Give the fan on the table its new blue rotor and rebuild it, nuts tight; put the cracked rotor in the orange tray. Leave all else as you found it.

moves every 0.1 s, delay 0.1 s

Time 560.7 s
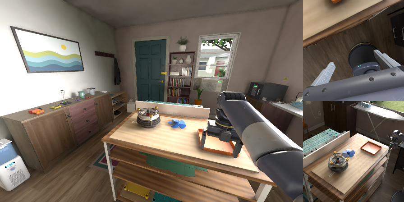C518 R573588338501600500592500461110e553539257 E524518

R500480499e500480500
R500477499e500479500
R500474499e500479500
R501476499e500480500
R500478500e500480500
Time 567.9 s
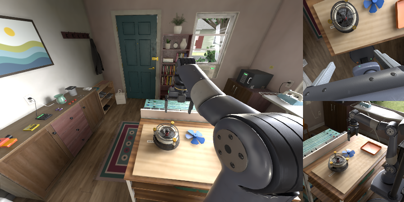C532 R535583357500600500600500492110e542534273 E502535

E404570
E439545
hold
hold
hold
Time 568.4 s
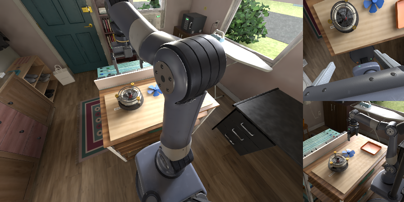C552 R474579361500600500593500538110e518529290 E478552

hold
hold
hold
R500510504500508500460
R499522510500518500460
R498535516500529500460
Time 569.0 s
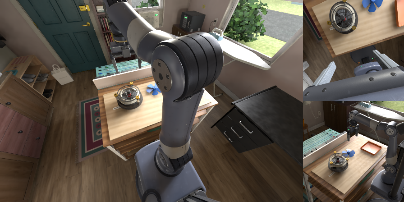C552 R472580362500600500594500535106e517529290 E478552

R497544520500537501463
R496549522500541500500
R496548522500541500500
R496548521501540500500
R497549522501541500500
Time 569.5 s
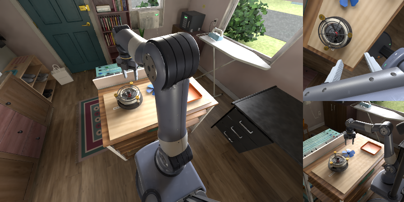C552 R470606373500600500592500462060e512532300 E478552

R497548522500541500500
R497548521500540500500
R497546520501539500500
R497542519501536500500
R498531514501527500500
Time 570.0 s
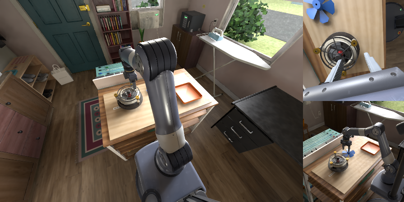C552 R467633385501600500542500409060e505540315 E478552

R499520509501518501500
R499508504501509501500
hold
R501499499
R501498499500499500500
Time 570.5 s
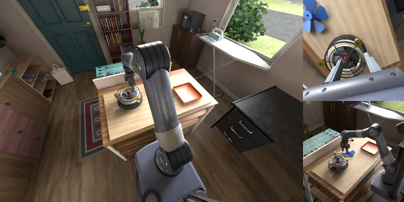C552 R466641389500600500519500402060e502545322 E478552

R501499499
R501500499500501500485
R503504498500510500500
R505509496500522500500
R507515493500535500500
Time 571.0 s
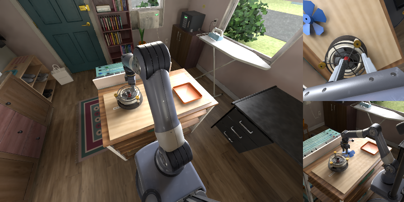C552 R467642388500600500509500400045e502545322 E478552

R508519492500545500500
R509520492500547500500
R509519492500544500500
R507514494500534500500
R504509496500522500500
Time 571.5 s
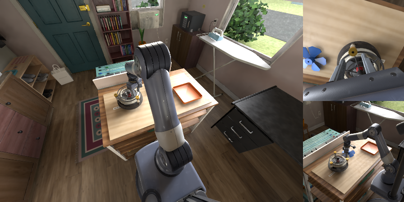C552 R471652384500600500436500423045e503545323 E478552

R502504498500510500500
hold
R501499499500500500500
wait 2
R501502499
R501506499
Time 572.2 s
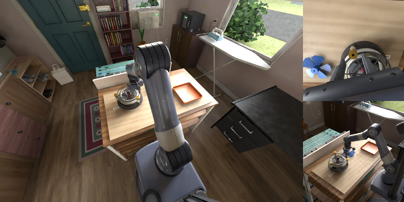C552 R472654384500600500426500433045e503546323 E478552

R502511499
R502514499
R501515499
R501513499
R501511499
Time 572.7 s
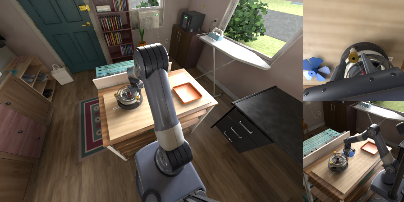C552 R472659384500600500426500433045e502548326 E478552

R501507500
hold
hold
R501499499501501500492
hold
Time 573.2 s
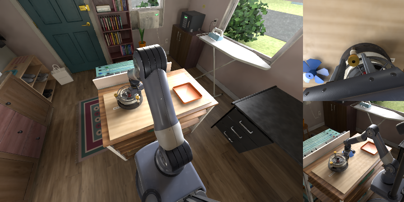C552 R472664384500600500426500433045e501549327 E478552

R500500499500500500492
R500500499500500500492
R501499499500500500492
R501499499500500500492
hold
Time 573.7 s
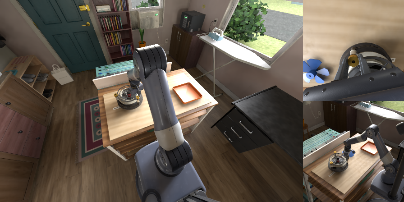C552 R472664384500600500425500434029e501549327 E478552

R501499499500500500492
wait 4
R502498498
hold
hold
R502498498500494500500
R502498498500486500500
R502498498500475500500
R502498498500463500500
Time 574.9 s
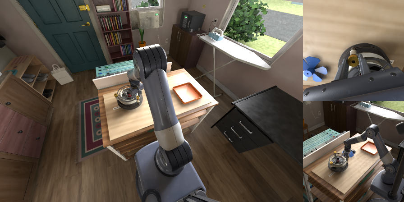C552 R472664383500600500432500427028e501549327 E478552

R502498498499454500500
R502498498499448500500
R502498498499445500500
R502498498499444500500
R502498498499445500500
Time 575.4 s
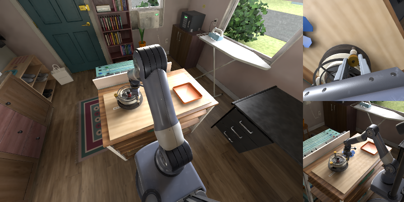C552 R472664383500600500511500401028e501549327 E478552

R502498498499445500500
R502498498499445500500
R502498498499444500500
R502498498499445500500
R502498498499444500500
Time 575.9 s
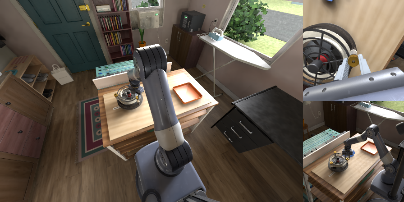C552 R472664384500600500591500458028e501549327 E478552

R502498498499444500500
R502498498500444500500
R502498498500444500500
R502498498499445500500
R502498498499444500500
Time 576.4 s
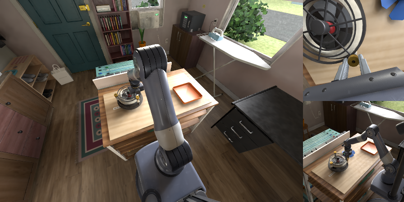C552 R472664384500600500583500556028e501549327 E478552

R502498498499445500500
R502498498499445500500
R502498498499444500500
R502498498499445500500
R502498498500445500500
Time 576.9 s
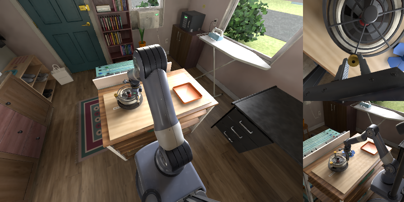C552 R472663384500600500494500600028e501549327 E478552

R502498498500445500500
R502498498500444500500
R502498498500444500500
R502498498500444500500
R502498498500445500500
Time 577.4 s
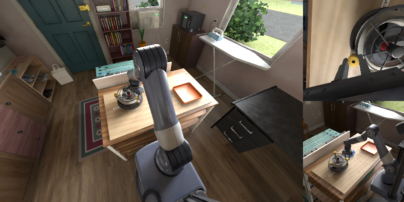C552 R472663383500600500411500546028e501549327 E478552

R502498498500450500500
R502498498500470500500
R502498498499489500500
hold
hold
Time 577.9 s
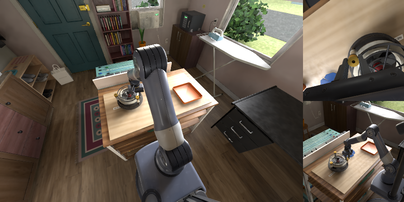C552 R472663383500600500402500481028e501549327 E478552

R502498498500500500511
hold
hold
hold
R501500500500504500500
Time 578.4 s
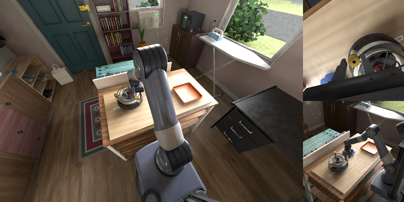C552 R472663383500600500402500480039e501549327 E478552

R501499500500522500500
R501499500500541500500
R501499499500552500500
R500499499500554500500
R500499499500554500500
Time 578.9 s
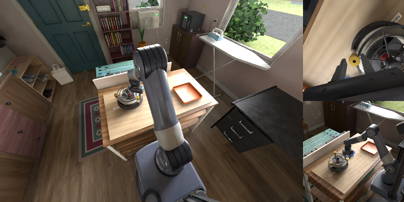C552 R472663383500600500405500532039e501549327 E478552

R501500499500555500500
R501500500500554500500
R501499500500556500500
R501499499500555500500
R501499499500555500500
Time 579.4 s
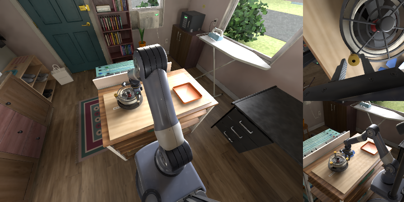C552 R472663383500600500478500598039e501549327 E478552

R501499499500555500500
R500499499499555500500
R500499499499555500500
R501500500500555499500
R501500500500554499500
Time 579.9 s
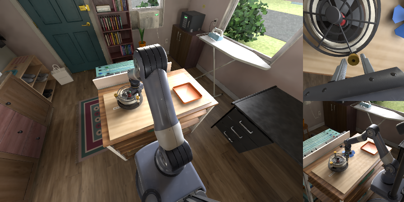C552 R472663383500600499574501568039e501549327 E478552

R501499499500554500500
R501499499500555500500
R501499500500555500500
R500499500500555500500
R501499499500556500500
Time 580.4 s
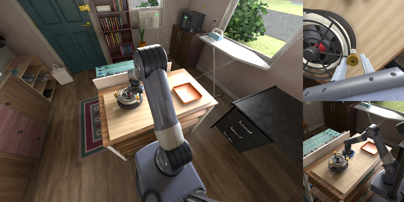C552 R472663383500600499596500473039e501549327 E478552

R501499499500554500500
R501499500500555499500
R501500500500556499500
R500500499500555500500
R500499499500555500500
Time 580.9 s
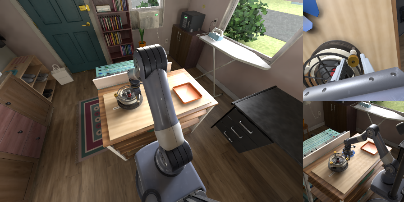C552 R472663384500600499525499403039e501549327 E478552

R501499499500554500500
R501499499500553499500
R501499499500549499500
R501500500501530500500
R501500500501511500500
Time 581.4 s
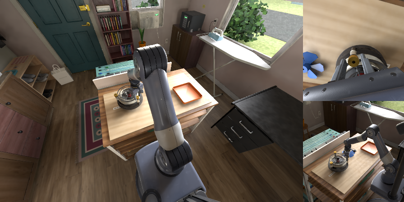C552 R472663383500600499432500426039e501549327 E478552

R501499499500502500500
hold
R501499499500500500492
hold
R500499499500500500492
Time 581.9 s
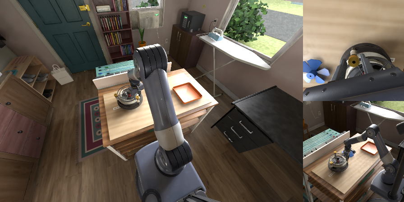C552 R472663383500600500425500434039e501549327 E478552

R500499500500500500492
hold
hold
R501500500500496500492
R501500500500478501492
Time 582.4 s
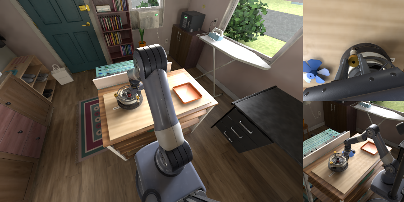C552 R472663383500600500425500433028e501549327 E478552

R501500500500458501500
R501499499500448501500
R500499499500447501500
R500500499500445501500
R500500498500445501500
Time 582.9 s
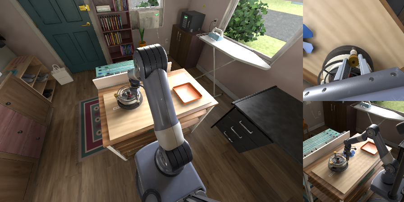C552 R472663384500600500499500400028e501549327 E478552

R500500498500445501500
R500500498500444500500
R501500497500446500500
R501500497500445501500
R501499497499444501500
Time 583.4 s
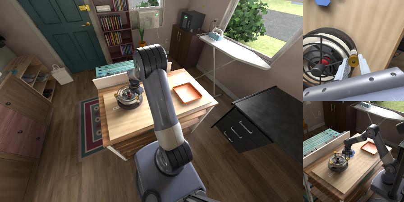C552 R472663384500600500585500448028e501549327 E478552

R501499496499445500500
R502499496499445500500
R502499496499444500500
R502499496499445500500
R503499496499445500500
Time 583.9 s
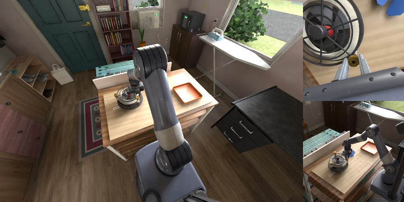C552 R472663384500600500588500547028e501549326 E478552

R503499496499444500500
R503499497499445500500
R504499497499445500500
R504499497500446500500
R504499498500445500500
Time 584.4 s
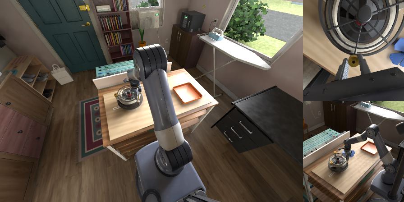C552 R472663384500600500505500600028e501549327 E478552

R504499498500445499500
R504499498500445499500
R504499499500445500500
R504499499500445500500
R503499500500444500500
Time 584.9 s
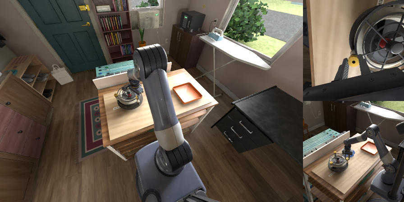C552 R472663383500600500417500555028e501549327 E478552

R503499500500446500500
R503500500501451500500
R502500500501470500500
R502500500500489500500
hold
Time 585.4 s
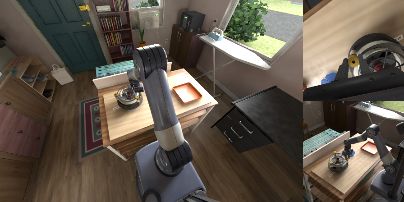C552 R472663383500600500402500480028e501549327 E478552

hold
R502500500500501500511
hold
hold
hold
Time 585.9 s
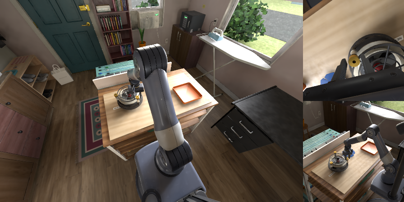C552 R472663383500600500402500480039e501549327 E478552

R501499499500504500500
R501499499500522500500
R501499499500541500500
R500499500500552500500
R500499500500554500500
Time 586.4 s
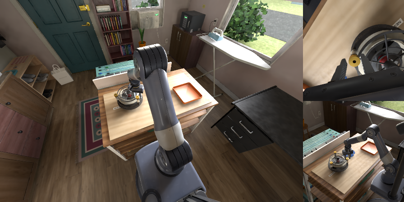C552 R472663383500600500402500521039e501549327 E478552

R501499499500555500500
R501499499500555500500
R501499499500555499500
R501500500500555499500
R500500500500555500500
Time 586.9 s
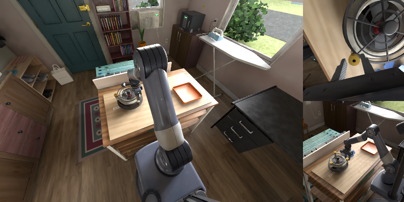C552 R472663383500600500468500595039e501549327 E478552

R501499499500556500500
R501499499500555500500
R501499499500555500500
R501499499500556500500
R501499499500555500500
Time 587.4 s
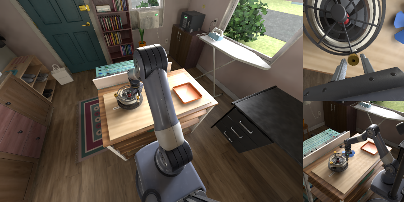C552 R472663383500600500566500575039e501549327 E478552

R501500500500554500500
R500500500500554500500
R500499499500555500500
R501499499500556500500
R501499499500555500500
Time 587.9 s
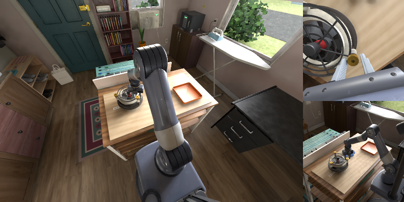C552 R472663383500600500598500482039e501549327 E478552

R501500499499555500500
R501499499499556500500
R501499500500555499500
R500499500500555499500
R500500499500555500500
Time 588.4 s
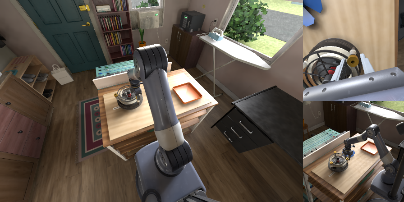C552 R472663383500600500535500406039e501549327 E478552

R501500499501556500500
R501499500501555500500
R501499500500554500500
R501499499500548500500
R501499499500530500500
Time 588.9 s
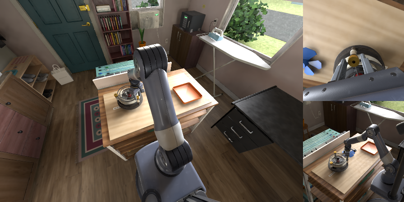C552 R472663384500600500438500421039e501549327 E478552

R501499499500511500500
hold
hold
R500500499500499500492
hold
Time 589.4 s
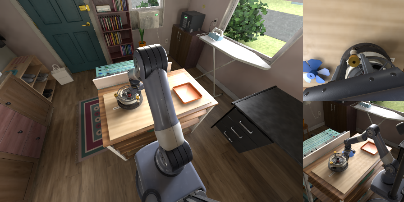C552 R472663383500600500425500434039e501548327 E478552

R501499500500500500492
R501499500500500500492
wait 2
R501499500500497500492
R501499500500478500500
R501499500500458500500
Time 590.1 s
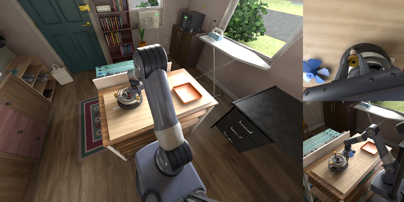C552 R472663383500600500426500433028e501549327 E478552

R501498499500449501500
R501498499500445501500
R500498499500445501500
R500498498500445501500
R500498498500444501500
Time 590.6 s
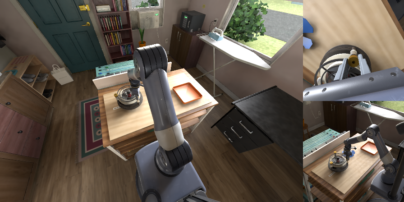C552 R472663384500600500509500400028e501549327 E478552

R500498498500445501500
R501498497500445501500
R501498497499444501500
R501498497499446500500
R501498497499445500500
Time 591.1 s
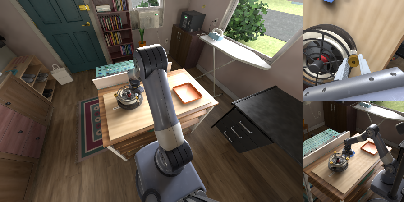C552 R472663384500600500590500457028e501549326 E478552

R502498496499445501500
R502497496499445500500
R502497496499445500500
R503497496499444500500
R503497497499445500500
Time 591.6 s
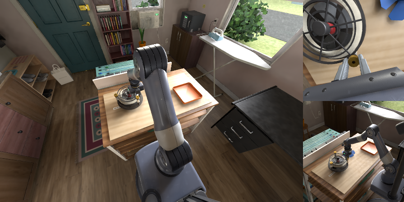C552 R472663384500600500583500556028e501549326 E478552

R503497497499445500500
R504497497499445500500
R504497497499445500500
R504497498500446500500
R504497498500444500500
